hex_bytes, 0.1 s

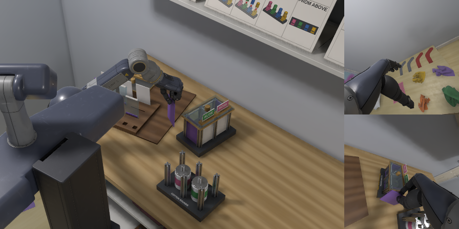R 11 1062 1279, 4 100 -2, 97 -4 25, 0, tips 15 38 124, 17 51 126, 6 45 63, -10 42 56, -22 42 51. L -764 955 1070, 0 100 0, 85 0 -53, 96, tips 15 12 123, 21 -106 124, 4 -106 125, -13 -107 122, -28 -104 102. Base. Camera 1292, 1 66 75, 100 -1 0

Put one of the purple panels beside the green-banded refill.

6C486E7E380B7FC94BFEC800800800800800800800800800800800800800800800800800800800800800000800800800800800800800800800800800800800800800800800800
